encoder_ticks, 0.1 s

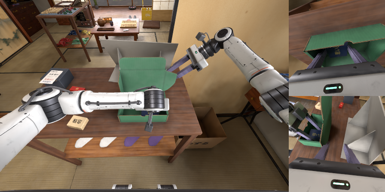R joints 69 26 -49 47 98 -88 -76, 616 -137 891, 0 70 -71, 100 0 0, 60. L joints 66 9 -89 99 37 -90 88, 481 -30 785, 49 -1 -87, 2 100 0, 89. Torso joints 311. Base. Head 0 50. Camera 147 0 1276, 64 0 -77, 0 -100 0
2829,2342,1495,2585,3163,1048,1181,60,2804,2155,1037,3180,2470,1021,3054,89,311,0,0,2048,2048,2617

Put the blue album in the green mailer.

2829,2343,1495,2586,3163,1048,1181,60,2799,2156,1032,3179,2461,1025,3057,81,311,0,0,2048,2046,2616
